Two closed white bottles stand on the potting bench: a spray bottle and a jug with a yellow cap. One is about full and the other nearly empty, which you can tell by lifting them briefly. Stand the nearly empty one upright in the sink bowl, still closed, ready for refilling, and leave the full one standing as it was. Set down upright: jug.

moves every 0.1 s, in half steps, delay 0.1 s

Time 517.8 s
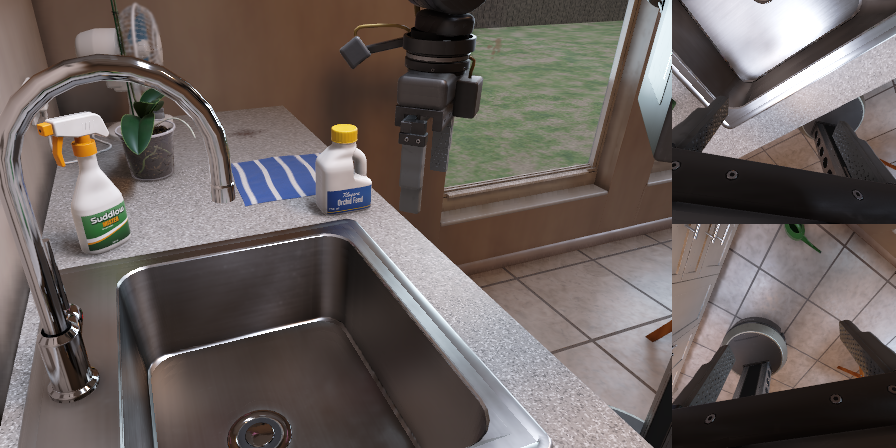C529 R571559593500600500541500591110e632479588 L524562381500600500541500591110e564471338

hold
L500500500502500501500
L501500503507502504500
L500502504514502508500
L502506505523504513500
L503508511528506516500
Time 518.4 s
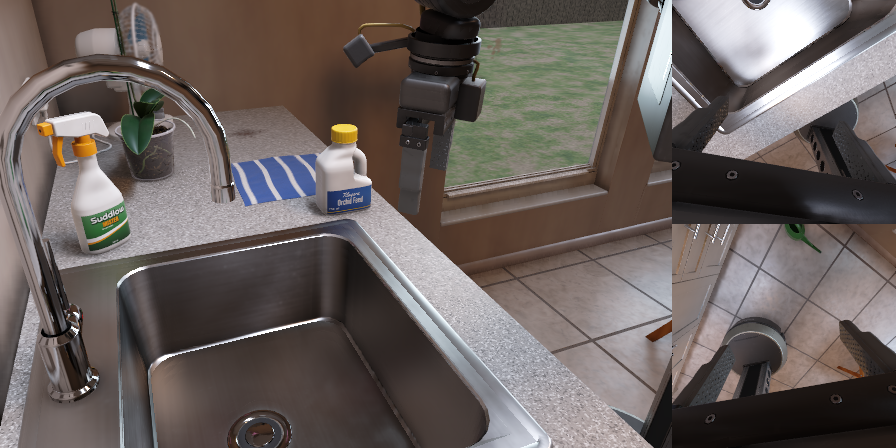C529 R571559594500600500541500591110e632479588 L524562382495599509542494590110e568476330

L502510517531506518500
L502514524533506519500
L501516531533508519500
L500514532531508518500
L501512535526508515500e512602470
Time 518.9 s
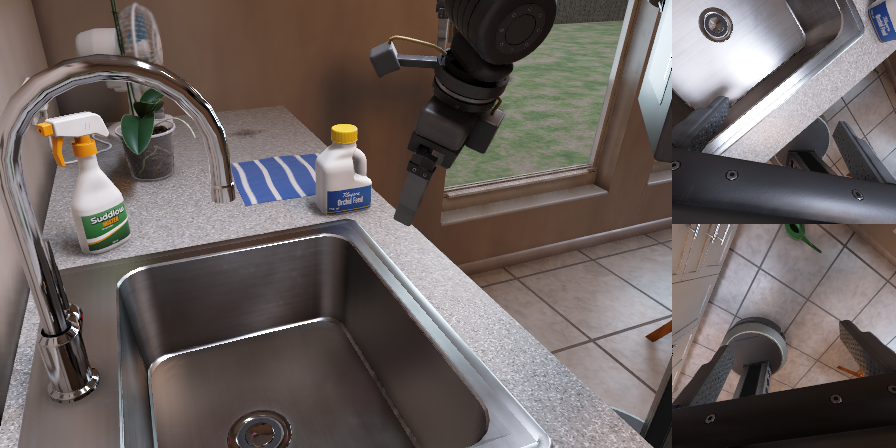C529 R571559593500600500541500591110e632479588 L525566387481591537550476583110e575504313

L501514539523508513500e520538481
L500514548523508515500e528494486
L500514562527510517500e519502490
L496514580527512517500e488546498
L490514595522514517500e453596515
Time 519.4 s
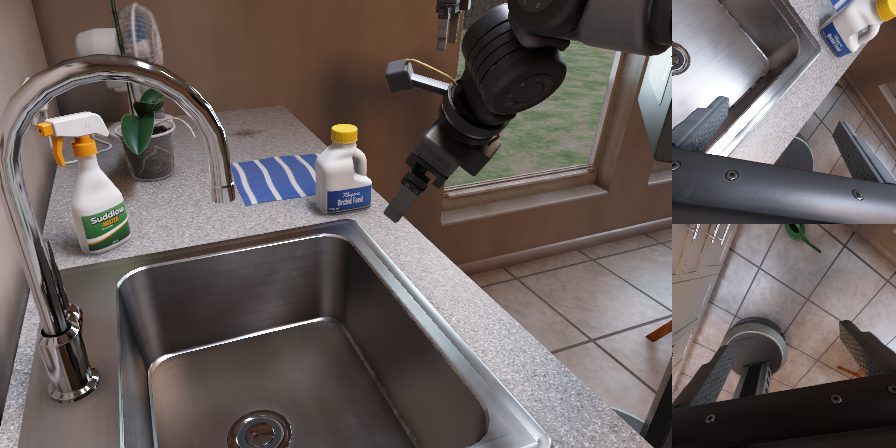C529 R571559594500600500541500591110e632479588 L525569402474577558561467572110e578513310

L484512603516514516500e423640539
L482508602507512513500e401654571
L479498603499510511500e384626605
L480490610491510511475e376574623
L477486606486508508500e383512627
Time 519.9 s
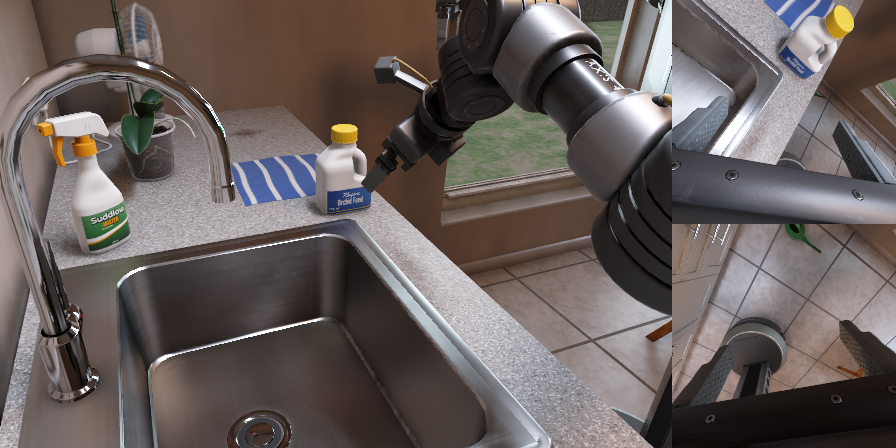C529 R570559593500600500541500591110e632479588 L520571428472571565572471563110e552544330

L476482596483506506500e398468617
L476480588480506507500e411442613
L476478585478506506500e424426611
L474474588476504505500e435404617
Re500498500 L470470591472504505500e446390626
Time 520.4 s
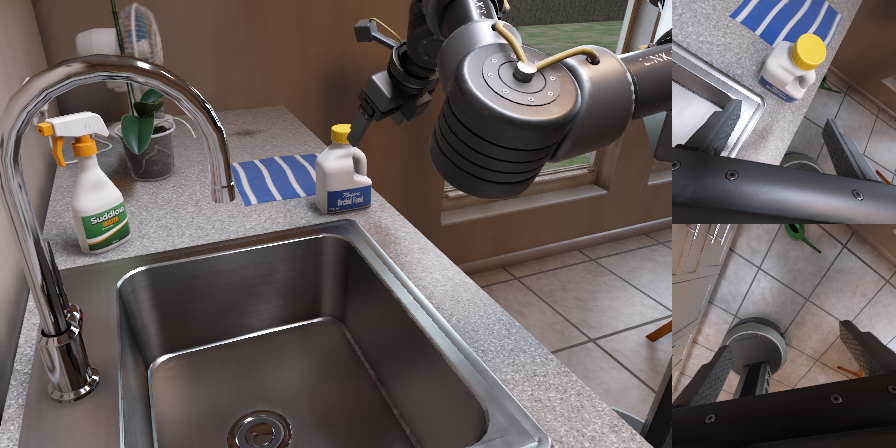C529 R571559593500600500541500591110e632479588 L513566452472580553577486563085e530529360

L472472578474502506500e465396616
L477474565476502505500e481410599
L485480544483502502500e492436571
L491488525490500501500e498460545
L495496509e501480523
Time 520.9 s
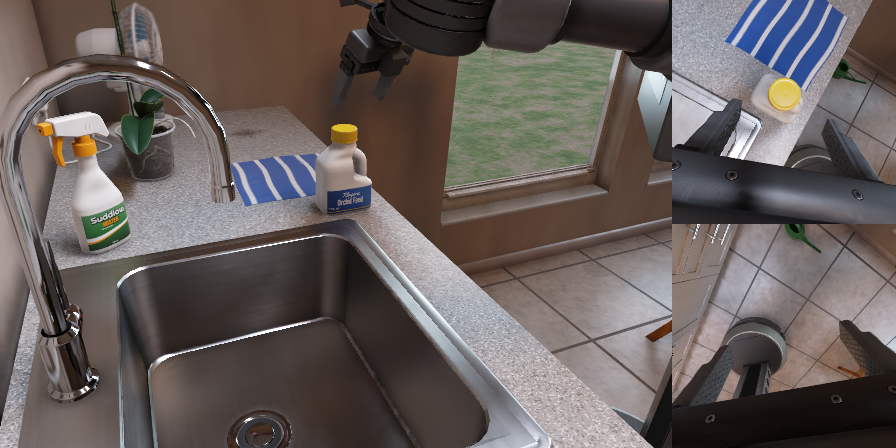C529 R571559594500600500541500591110e632479588 L508560467470588538578500563085e525509383

L498498503
hold
hold
L498510503500500500487
L493522508e500500504
L488546516e500498509
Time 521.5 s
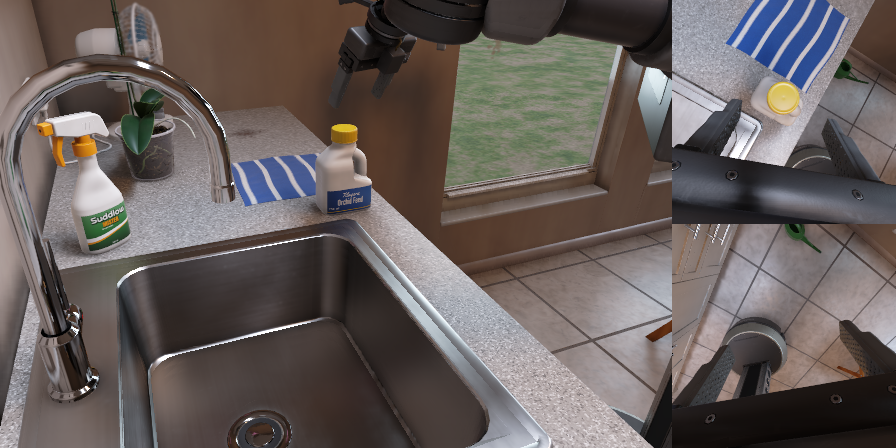C529 R571559593500600500541500591110e632479588 L507561468470588537578500563085e525509384

L483562522e498502515
L484566525e497502517
L485558523e496510519
L488542516e497514514
L492530510
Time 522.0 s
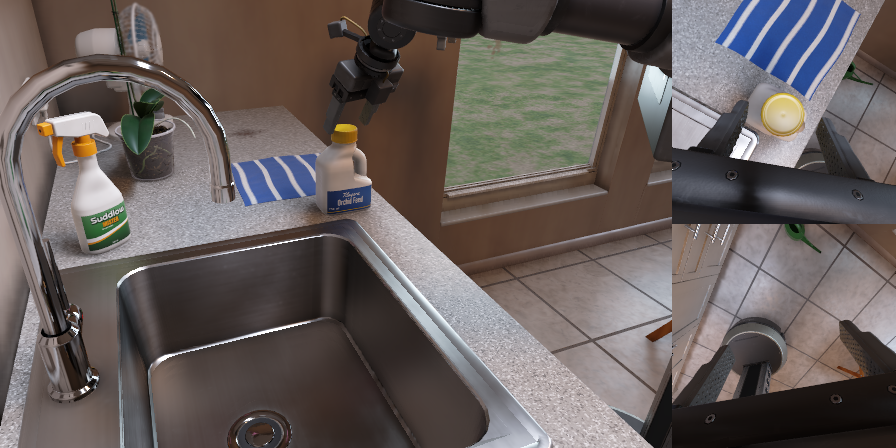C529 R571559593500600500541500591110e632479588 L504576474470588537578500563072e524510388

hold
hold
hold
L502500501500500500470
hold
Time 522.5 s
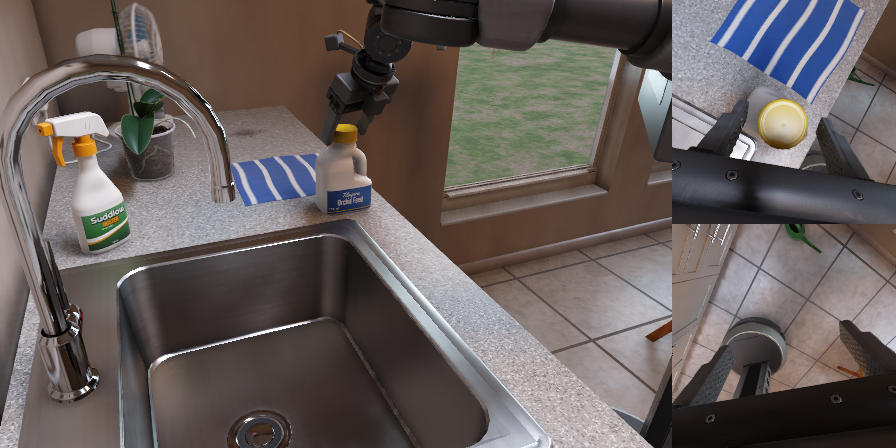C529 R571559593500600500541500591110e632479588 L503579475470588537578500563072e524512389

L500500500
hold
hold
hold
L500494500
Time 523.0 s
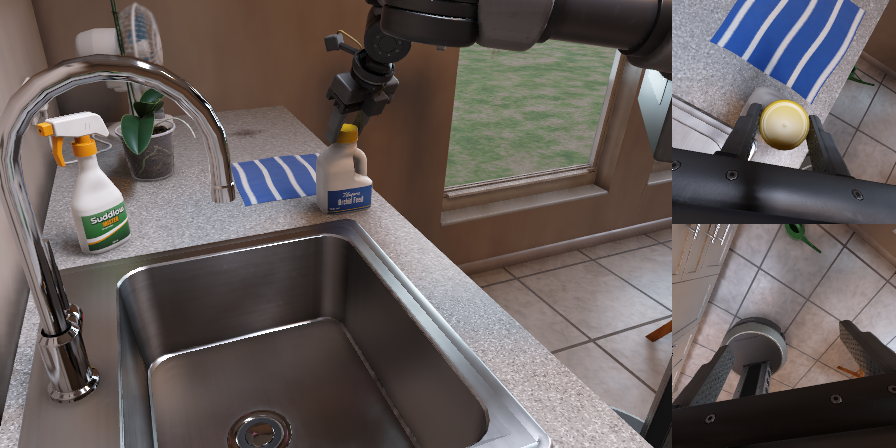C529 R571559593500600500541500591110e632479588 L503579475470588537578500563047e524512389

L500484500500500500493
L500466500500500500504
L502446501
L502442501
L503454499
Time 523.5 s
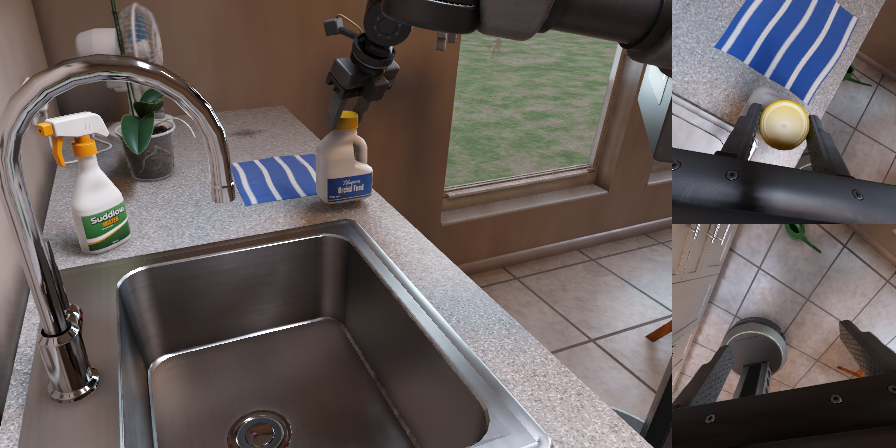C529 R571559593500600500541500591110e632479588 L503569475470588537578500563047e525506389

L501474498
hold
L498498499
hold
L502498501
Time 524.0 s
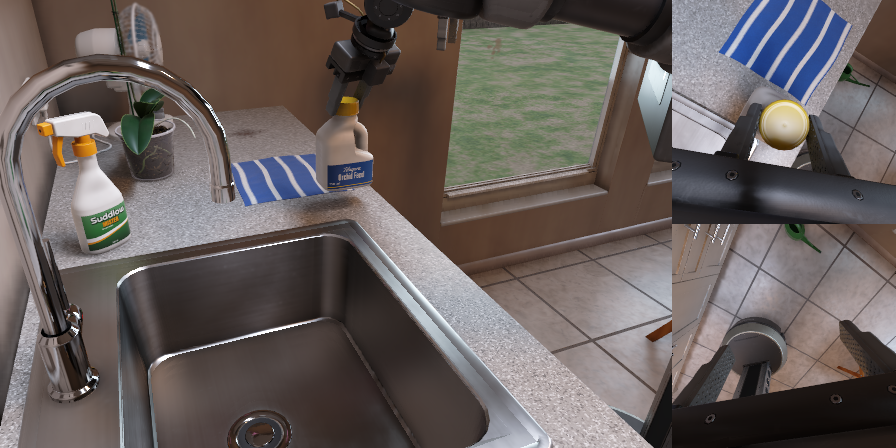C529 R571559593500600500541500591110e632479588 L503566475470588537578500563047e525504389

L501498498
L499498490
L493500476500498500500
L486500451500494500500
L479500427500490500500e509498439
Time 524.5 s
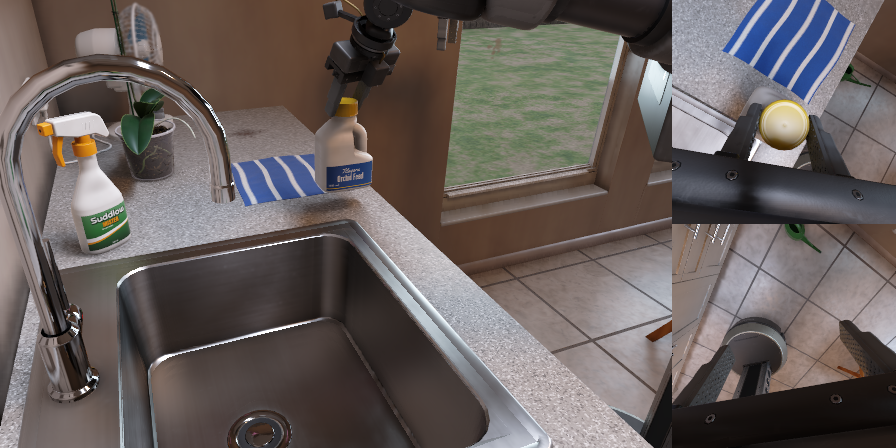C529 R571559594500600500541500591110e632479588 L501566470469588537577500564047e526505384

L475498406500486500500e514498421
L473498393500484500500e520500410
L471500388500484500500e527492410
L468502388500484500500e532494410
L468506388500484500500e533508413
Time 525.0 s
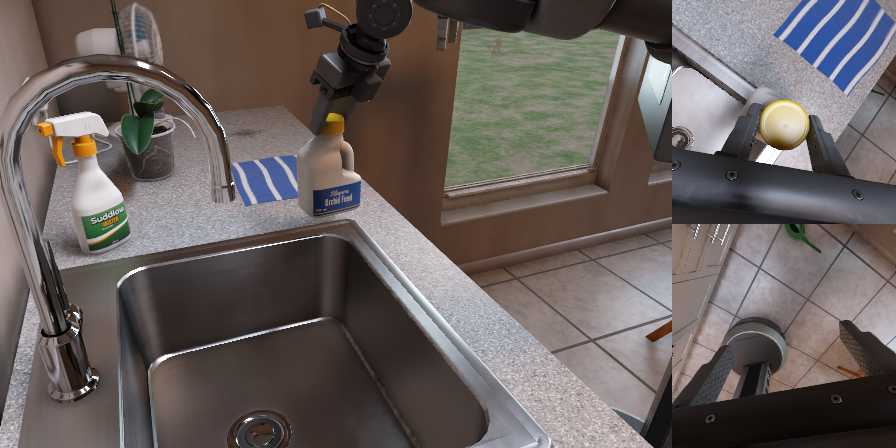C529 R571559593500600500541500591110e632479588 L494566443465588533568500574047e531504362

L470518389500484500500e533518420
L470534394498484499500e531528428
L472550402499484502500e530538434
L478570417499484502500e524548449
L482588433500484500500e518556460
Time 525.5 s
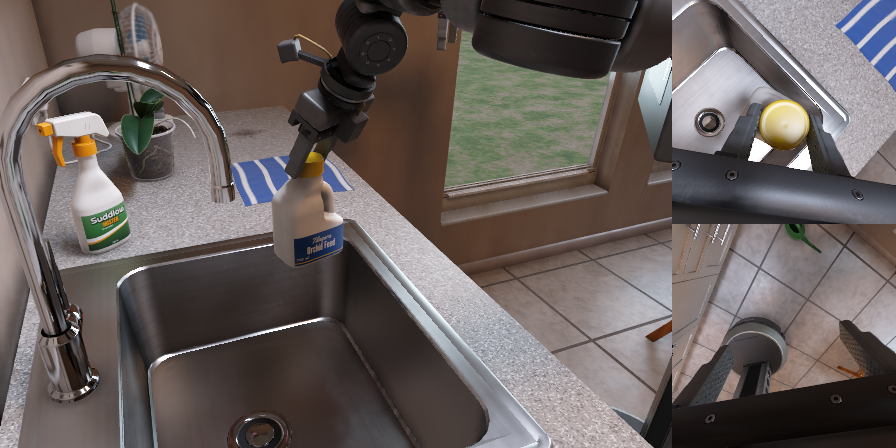C529 R571559593500600500541500591110e632479588 L487577418460588527556500583047e539512344

L488600456500486500500e511552476
L492606473500486500500
L498614487500490500500
L499608497500494500500
L503604499
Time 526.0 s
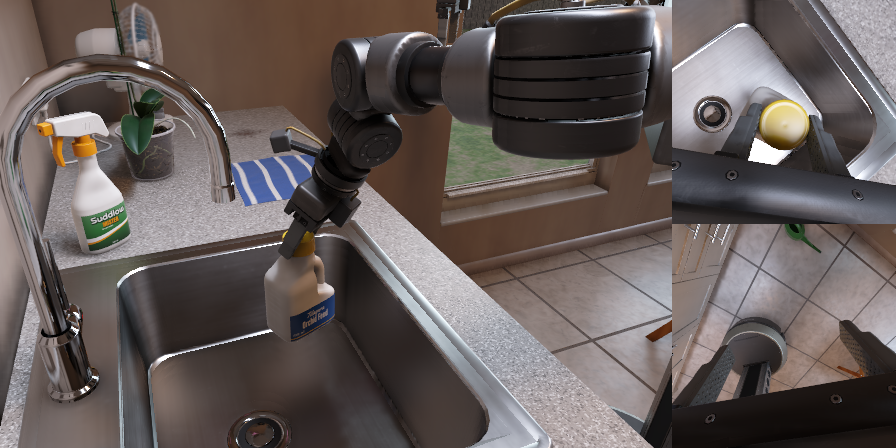C529 R571559593500600500541500591110e632479588 L485604411458588523548500588047e540526342

L502590501
L501566503
L502544501e497518510
L502528501e498506503
L502520501
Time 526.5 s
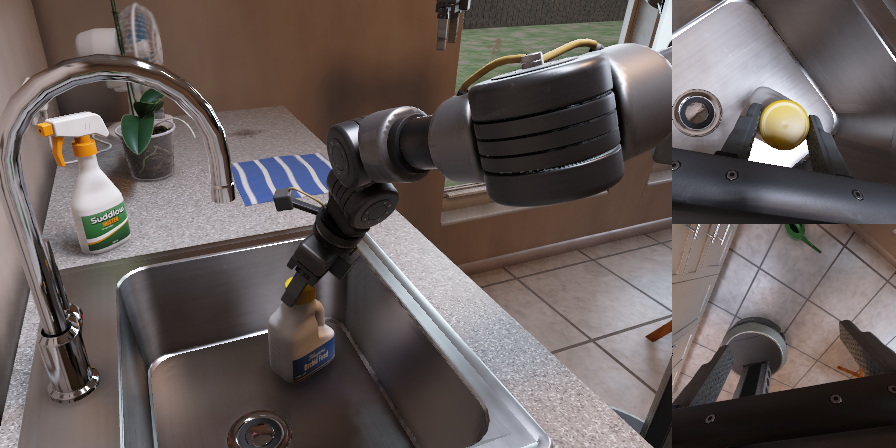C529 R570559593500600500541500591110e632479588 L485621411458588523548500588047e539533344

hold
hold
hold
L500502500500500500533
L500500500
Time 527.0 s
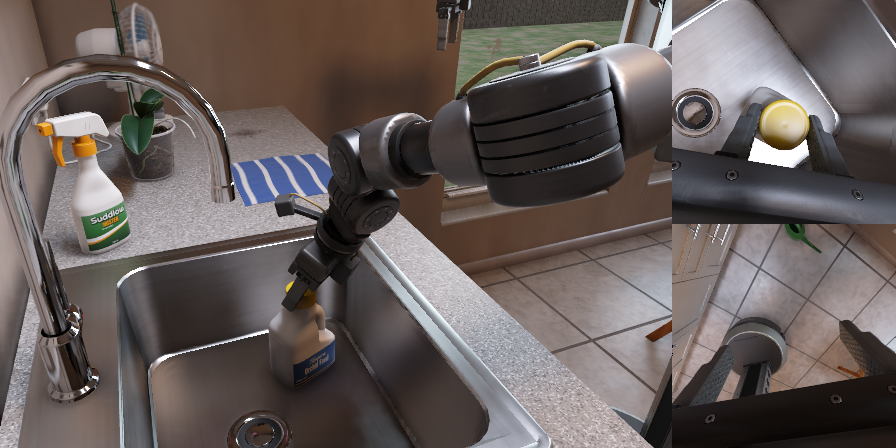C529 R571559593500600500541500591110e632479588 L485621411458588523548500588047e539533344

hold
L502496501
L504486500
L505474498
L510452494
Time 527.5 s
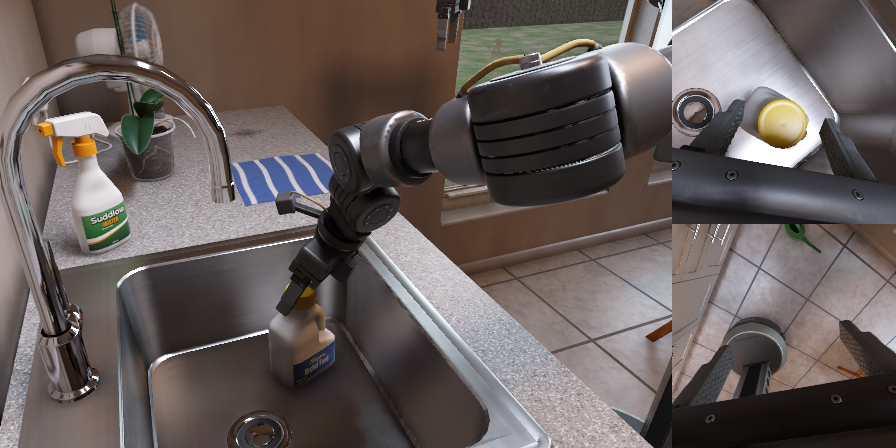C529 R571559593500600500541500591110e632479588 L485619411458588523548500588080e539532343

L518430492500500500530
L528410491
L535398494
L544394495e513448480
L548398500
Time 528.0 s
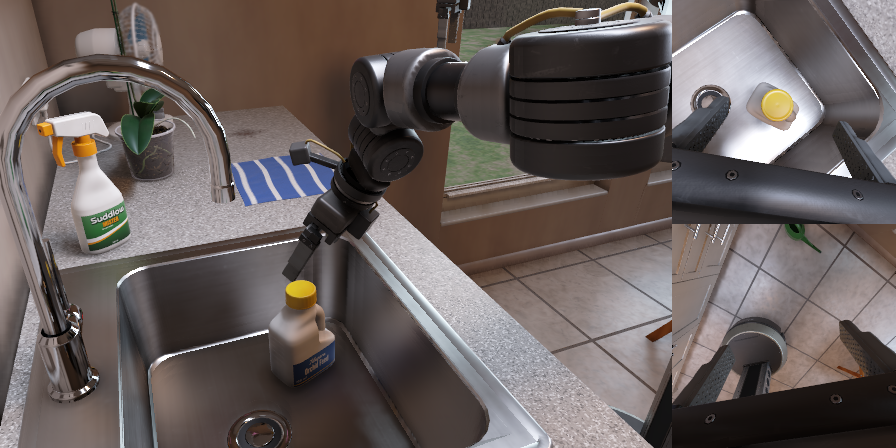C529 R571559593500600500541500591110e632479588 L493596409457587523548500588110e543523337

L547410501
L541426500
L530446500
L519466499
L509484500
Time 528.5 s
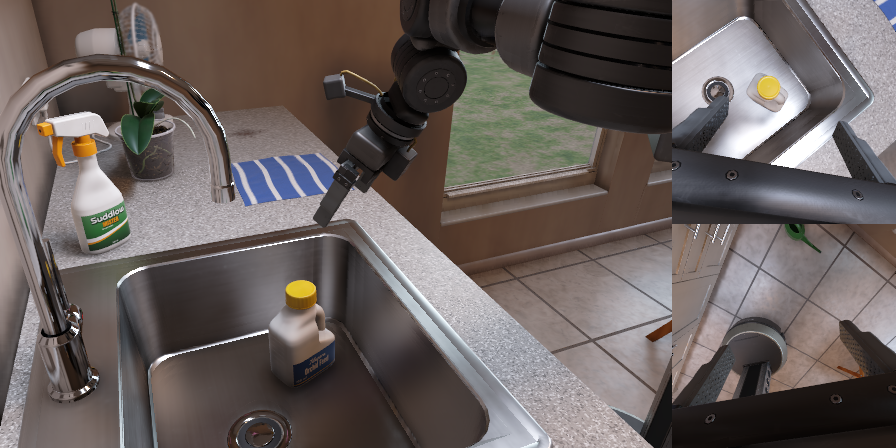C529 R571559593500600500541500591110e632479588 L502579409457587523548500588110e545515335

hold
hold
hold
hold
hold
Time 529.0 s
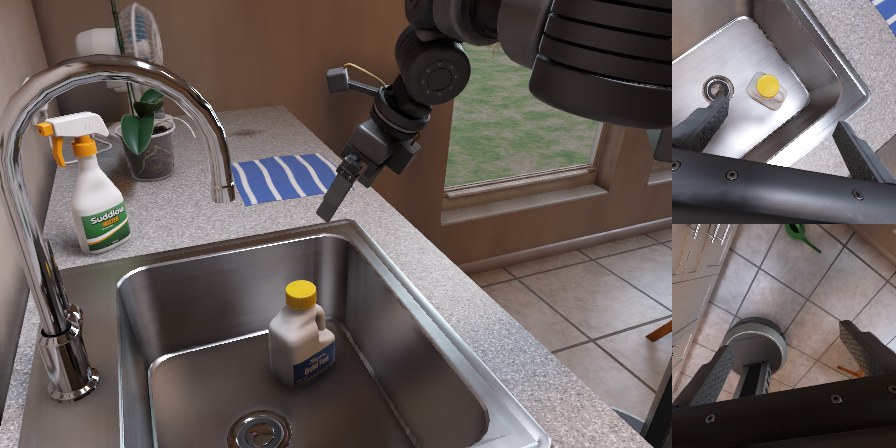C529 R571559593500600500541500591110e632479588 L502579409458588523548500588110e545515335

hold
hold
hold
hold
hold
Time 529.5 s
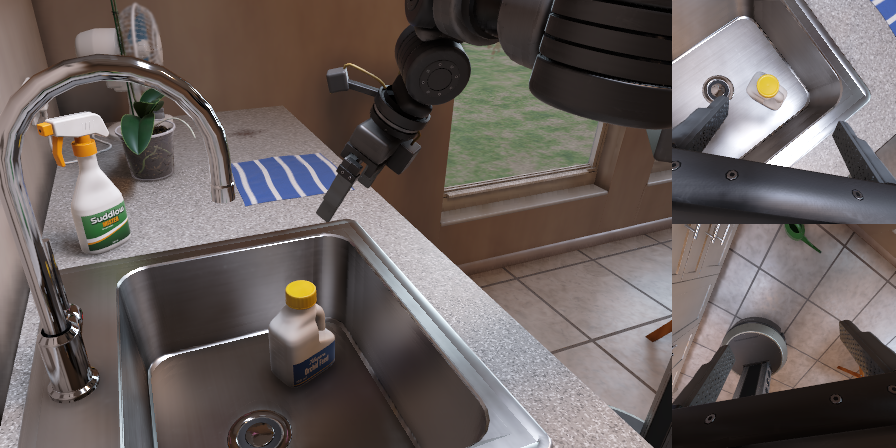C529 R571559593500600500541500591110e632479588 L502579409458588523548500588110e545515335

done
